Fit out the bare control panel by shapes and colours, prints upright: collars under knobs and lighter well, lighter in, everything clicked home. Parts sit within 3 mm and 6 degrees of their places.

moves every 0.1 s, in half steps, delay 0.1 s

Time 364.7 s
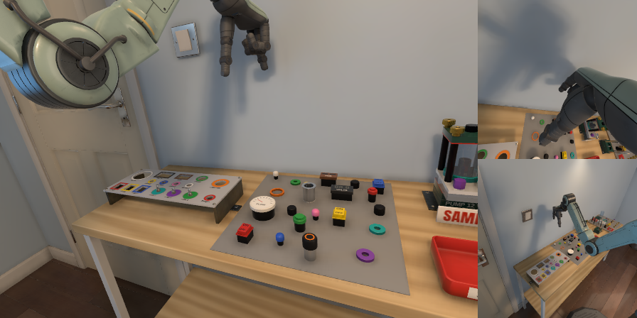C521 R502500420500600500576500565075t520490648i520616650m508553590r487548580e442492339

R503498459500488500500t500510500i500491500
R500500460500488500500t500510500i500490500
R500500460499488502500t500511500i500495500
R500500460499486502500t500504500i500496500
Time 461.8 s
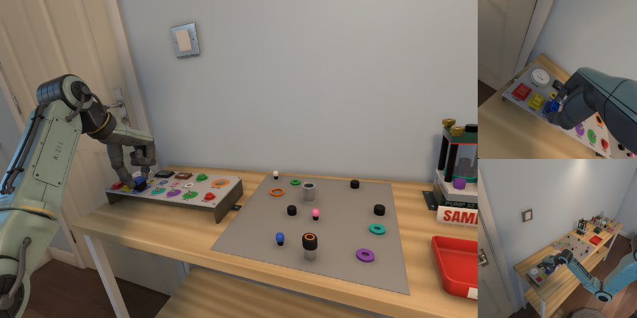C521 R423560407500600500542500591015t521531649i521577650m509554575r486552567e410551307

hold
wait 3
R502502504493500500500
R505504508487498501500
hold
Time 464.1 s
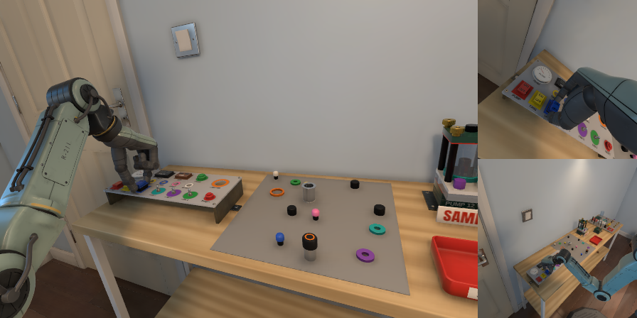C521 R423563408499600495541505591015t521531648i521577650m509554575r486552567e411551309

R500498500t500504499i500496499
Rt500499500i500501500
hold
Ri500501500
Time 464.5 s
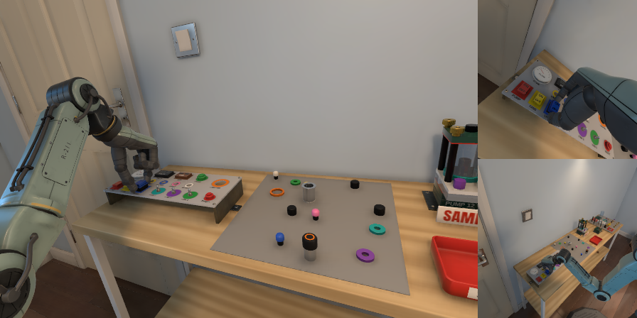C521 R423563408499600495541505591017t520530649i520578650m509554575r486552567e411551309

R500498500t500499500
Rt500497500i500502500
R500496500t501496500i500504500
R500486500t500498500m500499503r500499502
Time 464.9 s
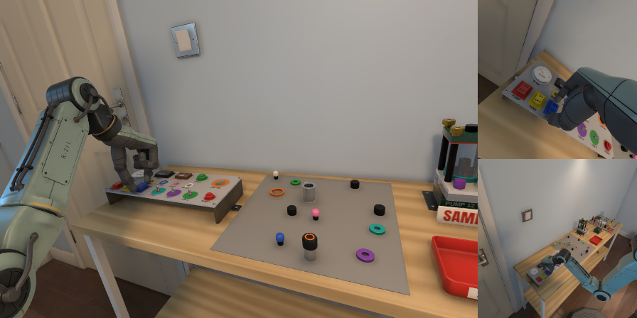C521 R423562408499600495541505591020t520528649i520580650m509554575r486552567e411551309

R499476497t499500500i499503500m500499507r500498506
R496476488t499501500m500500507r500499506
R491482480503500499500m499500507r500499507
R487490472506500499500i500501500m499500503r500499506
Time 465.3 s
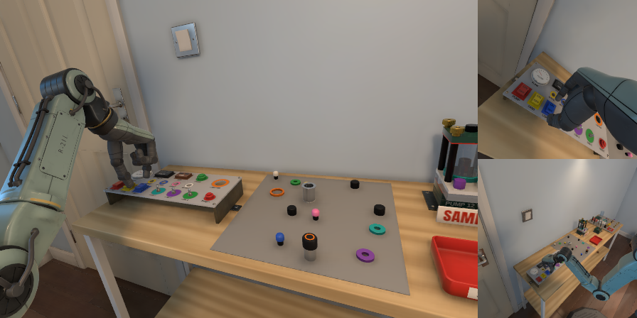C521 R423558406499600496541504591022t520527649i520584650m508553582r486550573e411550311

R486500470506500499500m500500503r500499505
R487512475m500500503r500499503
R492520483503500499500
R495528492m500500503r500500501
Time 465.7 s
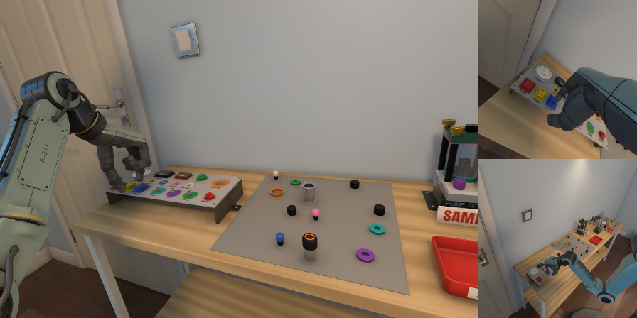C521 R420559401500600499541500591022t520527649i520585650m508553587r487548579e410551303

R499532497
R499534497m500500502
R499540497
R499540497
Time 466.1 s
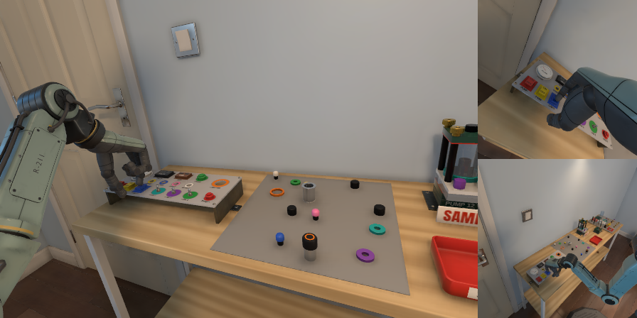C521 R420561401501600504542496591022t520527649i520584649m508552589r487549580e410552298

hold
Ri499503502
hold
R498532496t499497500i499508502
R498510496t499493500i499513502
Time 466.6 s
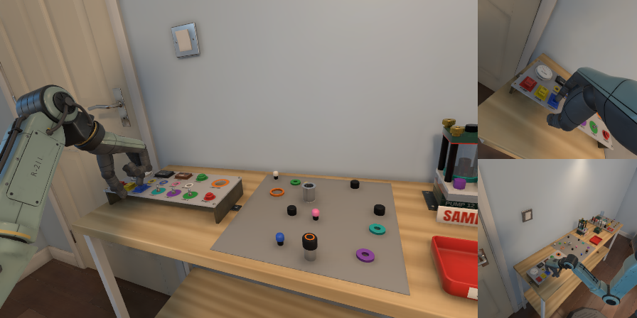C521 R420562401501600505542495591021t520527649i520582649m508552589r487549580e410552296

R498482499t500492500i499517502
R501454503t500494500i499516501
R502438501i500504500
R499458497i500496499
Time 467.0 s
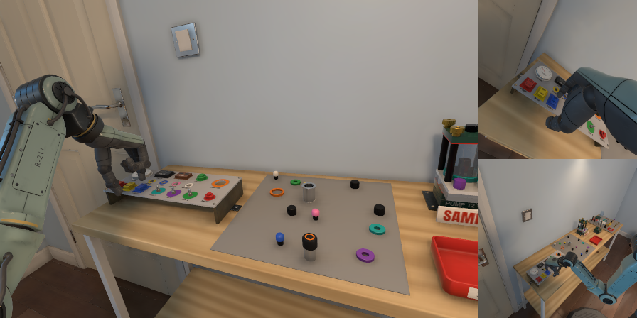C521 R420557401500600501541499591037t519519649i519599651m508552590r487549580e410552302

Ri500494499
hold
hold
hold
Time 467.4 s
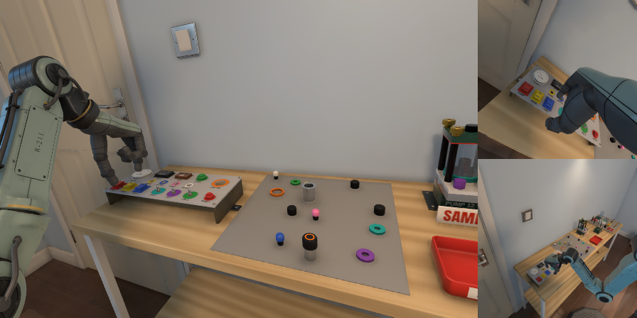C521 R419552400500600500541500591036t519518649i519594650m508552590r487549580e410551306

Rt500497501i500504501
Rt500487502i500514502
Rt500477500i500523500
Rt500475498i501524497
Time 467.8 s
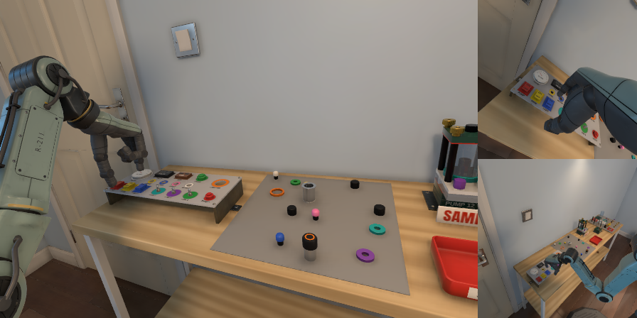C521 R419552400500600500541500591051t519509650i519605652m508552590r487549580e410551306

Rt500482497
hold
hold
hold
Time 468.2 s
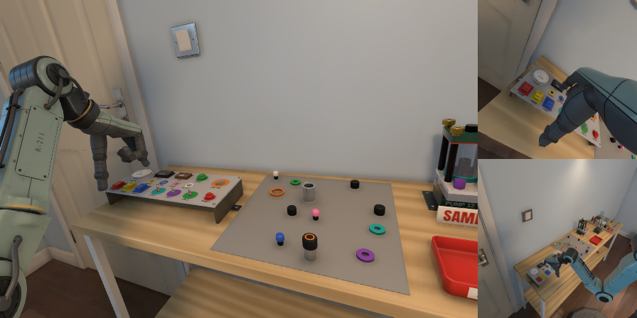C521 R419552400500600500541500591082t519487647i520625648m508552590r487549580e410551306

hold
R523500494t500507501i500492501
R548500486500498500500t500511502i500488502
R572500477500496500500t500513501i500487501
R590500472500496500500t500511500i500489500
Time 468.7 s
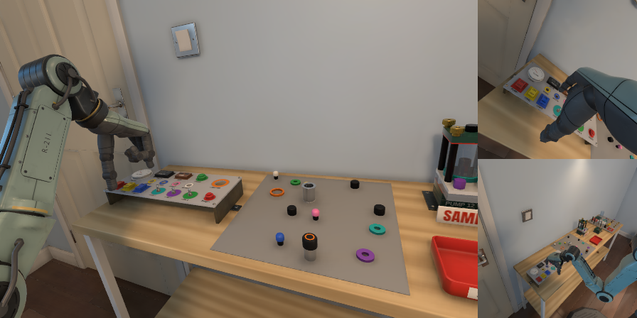C521 R426552398500600500540500592069t520495649i520615650m508552590r487549580e411551305

R596500469500494500500t500510500i500490500
R594500468500494500500t500509500i500490496
R596500469501494498500t500509496i500490490
R598500470499494497500t500510489i501491485
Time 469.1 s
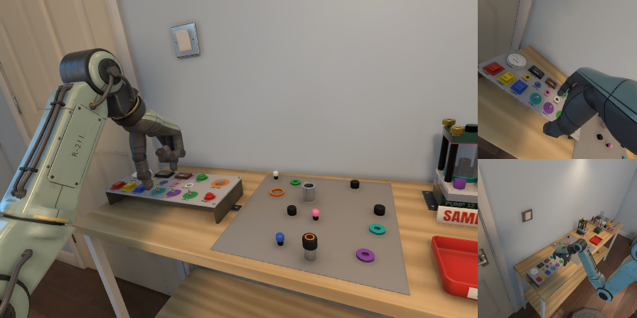C521 R447552391499600500536500593048t520509649i520599647m508552590r487549580e414551303

R599500469498492499500t501510484i502492485
R602500468498492499500t502507486i502492491
R603500466499492497500t502505490i501496496
R603500466499492497500t501505495i500497499
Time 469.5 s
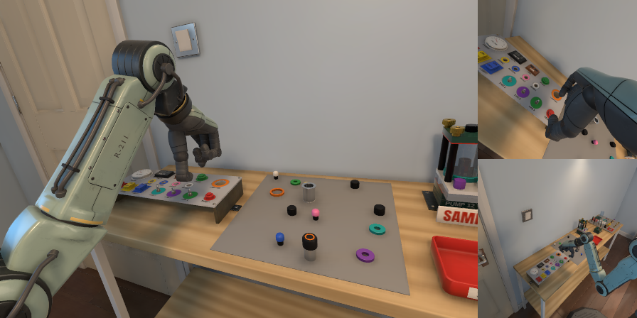C521 R470552384499600500530500595030t522521632i522588631m508552590r487549580e420551305

R602500468500490500500i500498500
R604500468500490500500t500503500
R604500468498492499500
R603498466499492497500i500499500
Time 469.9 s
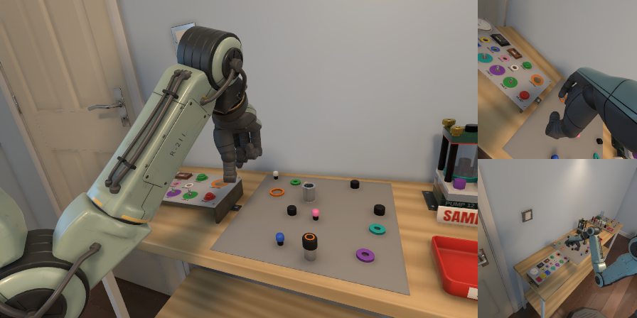C521 R493552376499600500523500597024t522526629i522585630m508552590r487549580e433548309

R602498468499492497500
R602500468498492499500i500501500
R602500468500492500500t500501500i500501500
R603502466501492498500
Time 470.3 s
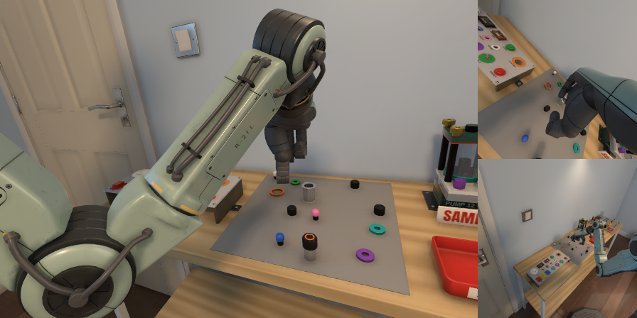C521 R515552369499600500516500599023t522527629i522585630m508552590r487549580e448543310

R603506466499494497500
R602512468498494499500i500499500
R598526470499494497500
R592542472499496497500
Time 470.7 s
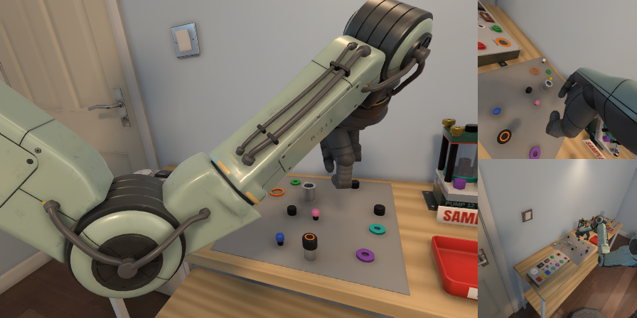C521 R538554362499600500510500599022t522527629i522585630m508552590r487549580e464535309

R576562475
R555576481
R533580490
R513574499
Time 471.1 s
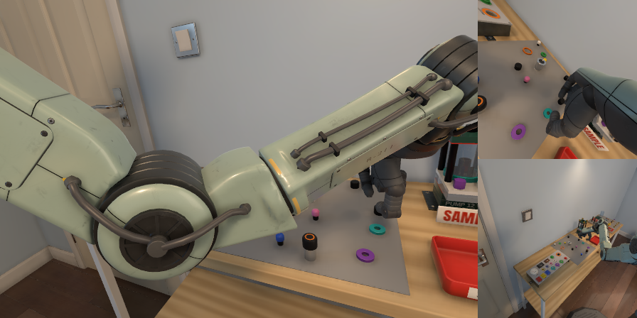C521 R553568356499600500509500600022t522527629i522585630m508552590r487549580e474528307

R502560501
R497544501501500498500
R499524502
hold
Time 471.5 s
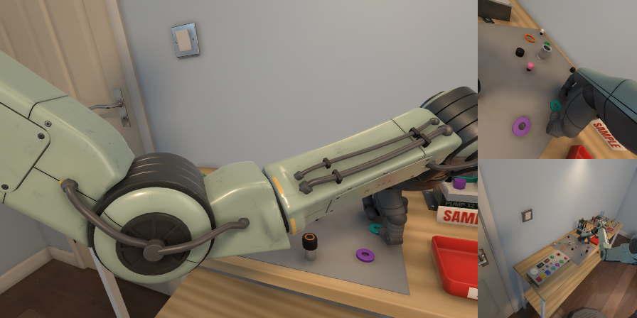C521 R554580356499600500509500600022t522527629i522585630m508552590r487549580e473528307

hold
hold
hold
R498502499t500501500
R498504499t500504500i500496500
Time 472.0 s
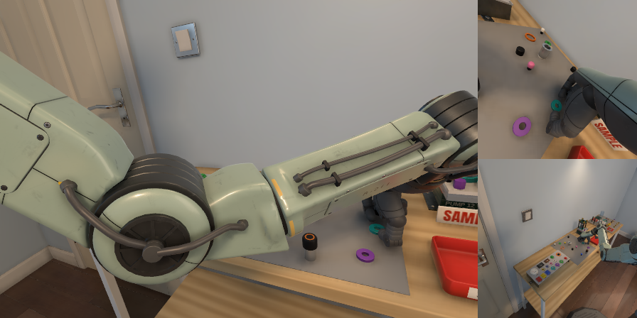C521 R554580356500600500509500600022t522527629i522585630m508552590r487549580e473529307

R500504500t500505500i500495500
R500502500i501495500
Ri500495501
Rt500502500i500495501
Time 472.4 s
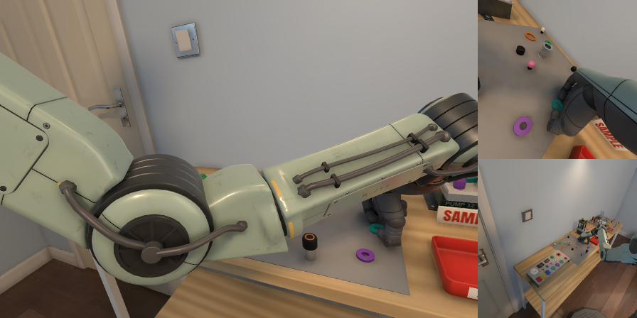C521 R554581356500600500509500600015t522532629i523580630m508552590r487549580e473529307

Rt500502500i501495500
Rt500503500i501494500
Rt500503500i501495500
Rt500500499i500499499
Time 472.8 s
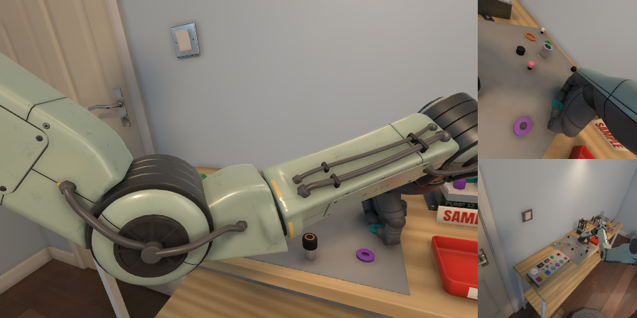C521 R554581356500600500509500600010t522534629i524575631m508552590r487549580e473529307

Rt500502498i500497498m500500496r500500497
Rr500500496
Rt501504499i501496499m500500496
Rm500500496r500500497
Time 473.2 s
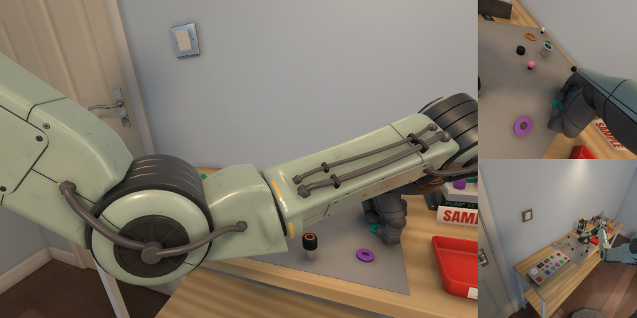C521 R554581356500600500509500600009t522535629i524575630m508553586r487549577e473529307

R500492500t500503499m500500496r500500497
R500478500m500500496r500500497
R497452501m500500496r500501497
R490426505
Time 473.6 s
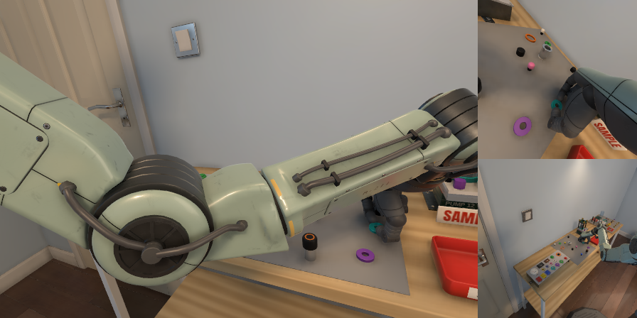C521 R554579356500600500509500600009t523535629i524574631m508553581r487549573e473529307

R470420514m500501498r500501497
R441430521500502500500
R418448530499504502500
R406470535499506502500
